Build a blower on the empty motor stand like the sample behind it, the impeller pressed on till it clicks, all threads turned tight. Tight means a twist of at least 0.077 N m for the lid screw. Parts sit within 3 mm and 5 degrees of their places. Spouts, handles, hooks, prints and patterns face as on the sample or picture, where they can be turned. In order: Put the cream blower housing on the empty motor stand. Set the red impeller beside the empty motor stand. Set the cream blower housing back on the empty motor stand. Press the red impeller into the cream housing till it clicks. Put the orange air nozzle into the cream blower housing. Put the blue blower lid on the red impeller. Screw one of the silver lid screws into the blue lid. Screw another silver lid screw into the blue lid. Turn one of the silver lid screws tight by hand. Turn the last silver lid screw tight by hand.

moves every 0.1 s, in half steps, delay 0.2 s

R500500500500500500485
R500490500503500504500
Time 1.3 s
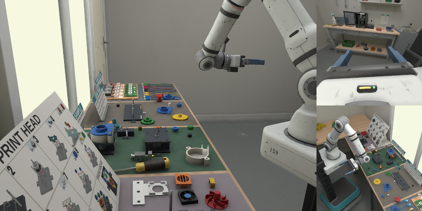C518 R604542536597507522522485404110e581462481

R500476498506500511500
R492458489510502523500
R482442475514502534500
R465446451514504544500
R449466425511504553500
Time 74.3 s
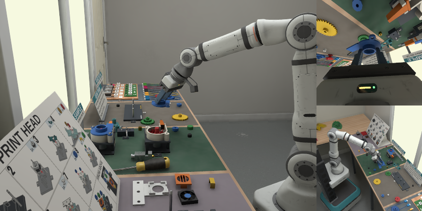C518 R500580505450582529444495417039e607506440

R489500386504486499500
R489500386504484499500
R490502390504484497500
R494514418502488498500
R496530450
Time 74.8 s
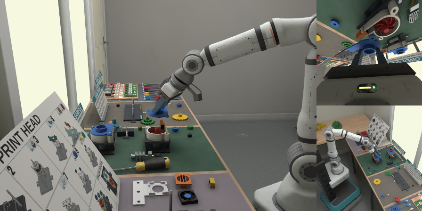C518 R498580476448582526454499411039e614505435

R497530480500496500500
R499520494
hold
R500502500
hold
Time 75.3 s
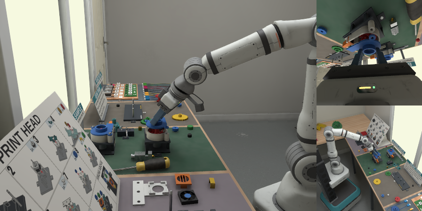C518 R497585467448582524458500409039e613505435

hold
hold
R502504500500502500500
R502510500
R502514500500502500500
R500514500
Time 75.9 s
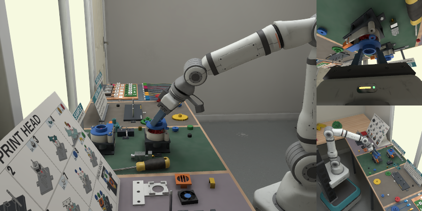C518 R497586467448582525458500409039e613505435

R500512500
R500508500
R502506500
R502506500
R500506500
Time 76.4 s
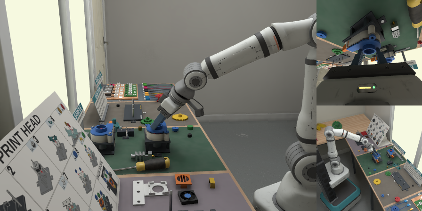C518 R497589467448582525457500410039e612505435

hold
R500502500
hold
hold
R500500500500500500514
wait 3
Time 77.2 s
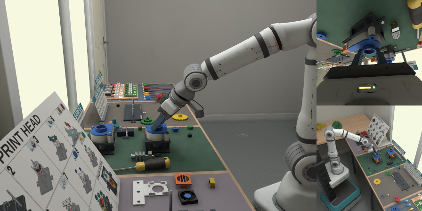C518 R497590467448582525457500410041e612505435

hold
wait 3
R500494500
R500484500502498500500
R496464503511480490500
R489448508521458478500
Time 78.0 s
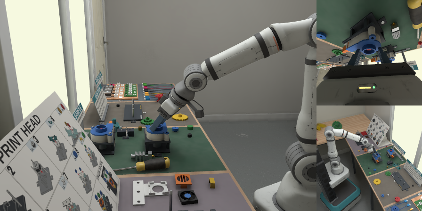C518 R497589467448582525457500410053e612505435

R473452521529436469500
R459470533534422462468
R448488539536414459500
R448498539534412462500
R450502539531410464500
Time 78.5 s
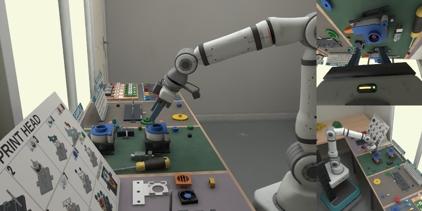C518 R491580471457588520507525404052e602506438

R452502539527408465500
R451502537523406466500
R453502536521404468500
R453502536517404471500
R453504536515404471500
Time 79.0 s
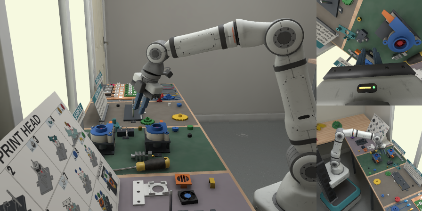C518 R479580481472595513580530449021e581513446

R451508535511402472500
R451516535508402474500
R457530534504402477500
R464544528502402477500
R477554518499410482500
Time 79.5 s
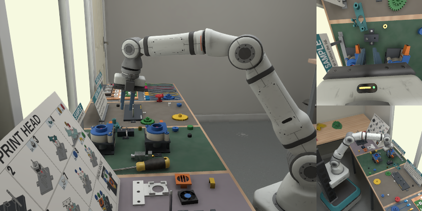C518 R467582490488599505594510531021e559527456

R489556510497422484500
R499540504498448490500
R500524500499470496500
hold
hold
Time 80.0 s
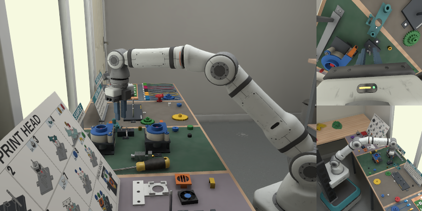C518 R462594493500600500557500582021e550537460

hold
hold
hold
R500504500
R502510500
R504518499
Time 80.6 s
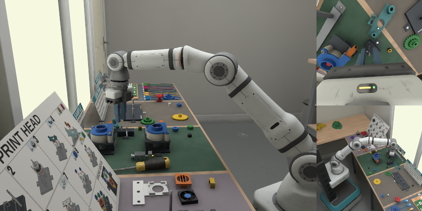C518 R463595493499600500554500584021e550536460

R504524499
R502526500
R500524500
R500516500
hold
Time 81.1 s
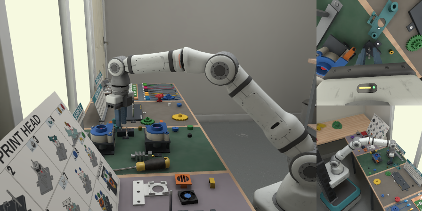C518 R463601493500600500555500584021e550536460

hold
R500500500500500498479
hold
hold
hold
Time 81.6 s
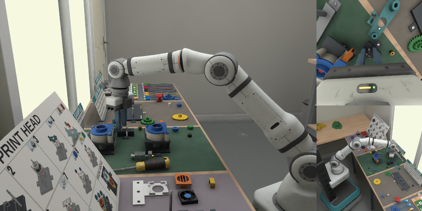C518 R463602493500600500555500584015e550537460

hold
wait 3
R502492500
R502482500
R500454500
R502430498
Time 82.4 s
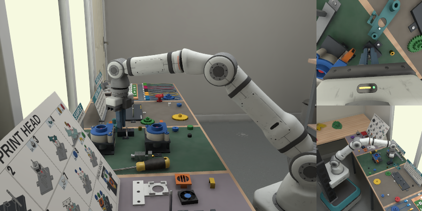C518 R463601493500600500555500584008e550536460

R512406490
R531400477500498500500
R554418458500496500500
R574444443500494500500
R588472432500492500500
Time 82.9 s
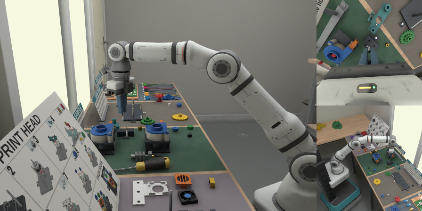C518 R466583491500600500554500584008e553533458

R594488429500492500500
R595498427498492500500
R595500427498492498500
R595500427500490498500
R590502430500490498500
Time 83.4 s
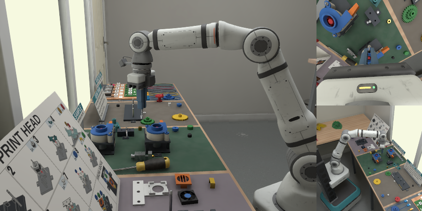C518 R490576473499600500548500588008e582512444

R568516448500492500500
R542532471
R516532487
R505520495
hold
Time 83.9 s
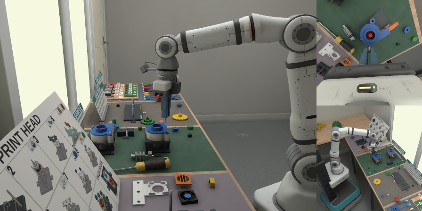C518 R507580460500600500543500590008e597507438

hold
hold
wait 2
R498502498
R498504498
R499506496
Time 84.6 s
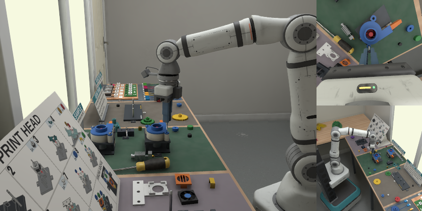C518 R507582459500600500543500590008e597507439

R500506498
R500506498
R500506500
R500506500
R500508500
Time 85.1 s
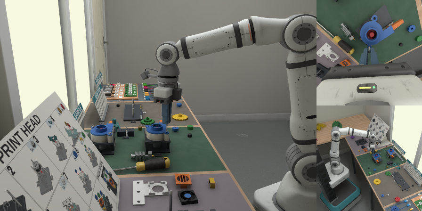C518 R507583459500600500543500590008e596507438

R500508500
R500508500
R500506500
R500506500
R500504500
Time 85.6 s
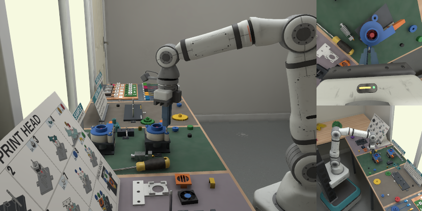C518 R507585459500600500543500590008e596507439

hold
hold
hold
R500504500
R500510500
R502518500
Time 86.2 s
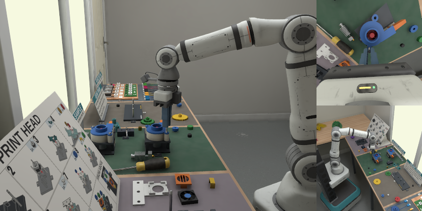C518 R507586459500600500543500590008e596507439

R502520500
R502518500
R500514500500504500500
R500512500500530500500
R500508500500560500500
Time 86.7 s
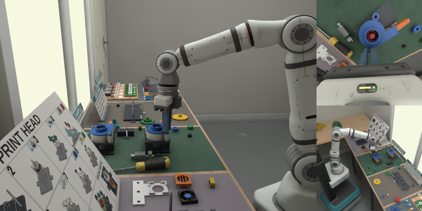C518 R507590459500600500544500590008e595508439

R498502500500592500500
R498500498498614502500
R498500498498624502500
R498500498500626502500
R498500498500626502500
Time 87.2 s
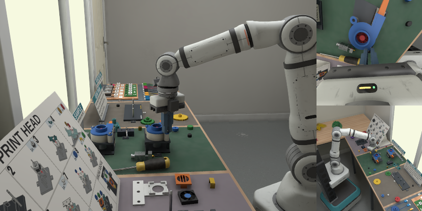C518 R507591459500600500595500532008e595508439

R497500496500628502500
R495500497501628504500
R495500497501626504500
R496500499501626504500
R496500499501626504500
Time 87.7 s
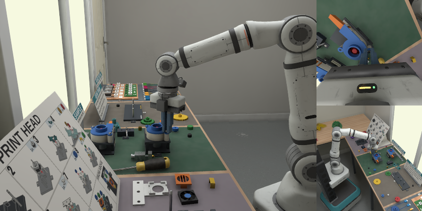C518 R507591459501600500571500429008e594508439

R496500499501626504500
R496500499501626504500
R496500499501628504500
R496500499501628504500
R496502499501626504500
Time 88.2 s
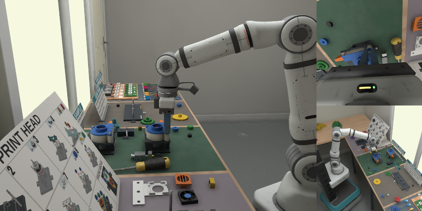C518 R508591459501600500469500405008e594508439

R496502501500626502500
R496502501500626502500
R496502501500628502500
R496502501500628502500
R496502501500626502500
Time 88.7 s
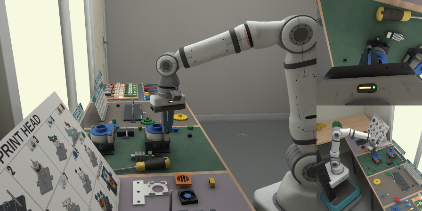C518 R507591459501600500401500485008e594508439

R496502501502626502500
R498502500502626502500
R498500500502628502500
R498500500501624504500
R498500500501608504500
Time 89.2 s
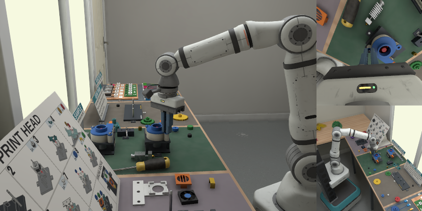C518 R507591459501600500442501582008e594508439

R498498500500584502510
R498498500502550500508
hold
hold
R500500500500500502500
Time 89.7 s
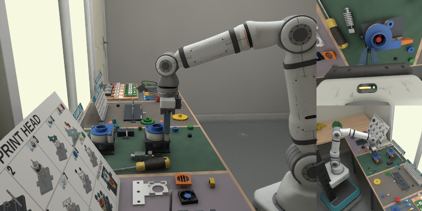C518 R507591459501600500501500600016e594508439

hold
hold
R500492500
R500482500500494500500
R498470502500464500500
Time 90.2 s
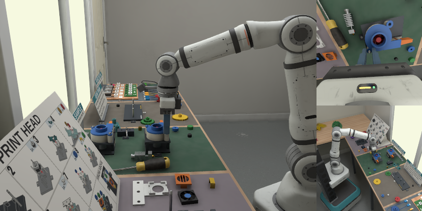C518 R507591459500600500501500600016e595508439

R493466505500430498505
R482472513500406498500
R473482521500396498500
R468492526500392500500
R468496526500392500500
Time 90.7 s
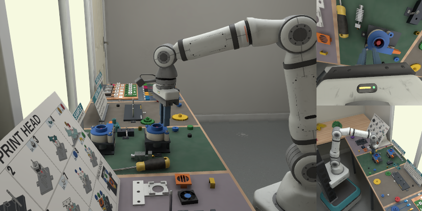C518 R504584461500600500444500583021e593508440

R469500523500392500500
R471500523500392498500
R471500523500392500500
R471500523500392500500
R473500521502392500500
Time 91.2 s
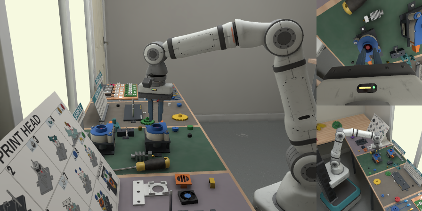C518 R496584467500600500400500503021e585511443

R473500521502392500500
R471500521500392500500
R473500523500392498500
R473500521500392498500
R473500521500392500500
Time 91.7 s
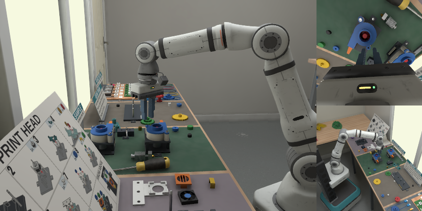C518 R489584473500600500440500420021e577514446

R473500521500392500500
R473500521502392500500
R473500521502392500500
R473498523500392500500
R473500523500392498500
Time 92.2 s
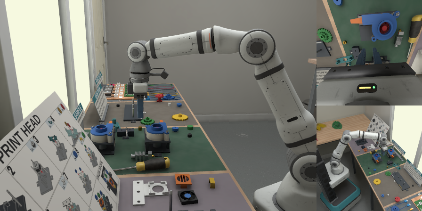C518 R482584478500600500530500405021e570518449

R473500521500392500500
R471502521500392500500
R471502523500392500500
R471508523502392500500
R473514521502392500500
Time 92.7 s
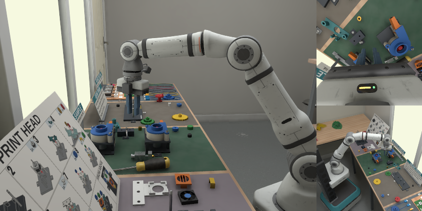C518 R475584484500600500595500469021e563524453

R477522518500392500500
R480528515500392498500
R486534513500396500500
R491536508500404500500
R496530503500426500500
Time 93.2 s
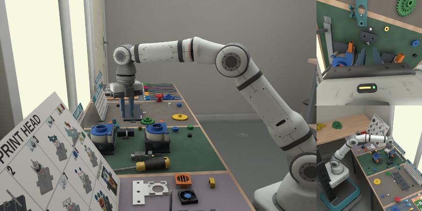C518 R469590488500600500581500558021e557529456

R498518500500452500500
R502508500500476500500
R502504500
hold
hold
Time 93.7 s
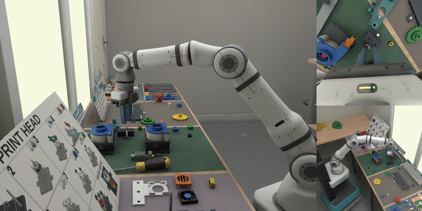C518 R469595489500600500553500585021e556530457

hold
R500502500
R500508500
R502518500
R502526500
R502526500
R500524500
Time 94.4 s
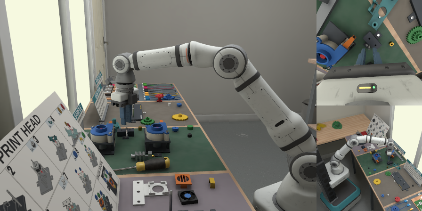C518 R469597488500600500553500585021e556530457

R500514500
R500508500
hold
hold
R500500500500500500479
